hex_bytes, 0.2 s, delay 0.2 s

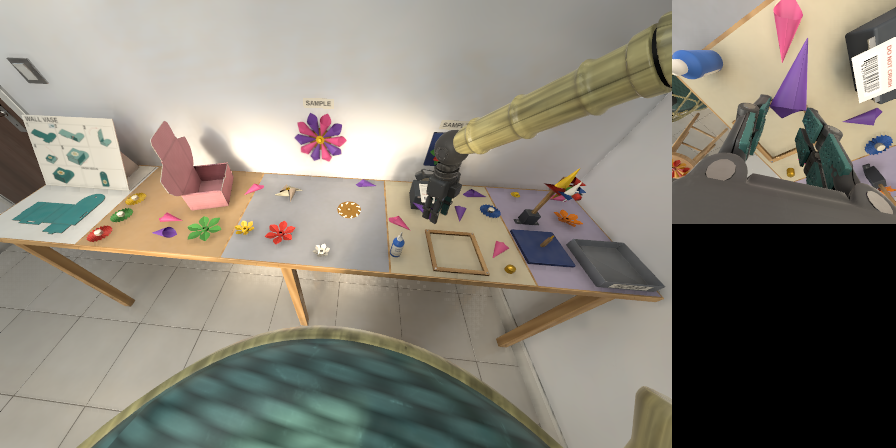R 333 533 529, 13 99 -4, 78 -8 62, 45. Base. Camera 1449, 0 75 67, 100 0 0

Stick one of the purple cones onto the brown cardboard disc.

A8886A7FB7498574DF9E3800800800
